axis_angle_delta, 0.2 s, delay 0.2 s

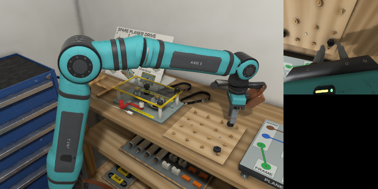R 505 -552 55, 0 0 -100, 95 31 0, 39. Camera -297 -589 612, 75 42 -51, 46 -89 -5

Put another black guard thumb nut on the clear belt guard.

position: 0.0 0.0 -2.7; rotation: -0.14 -0.32 0.94 0.9
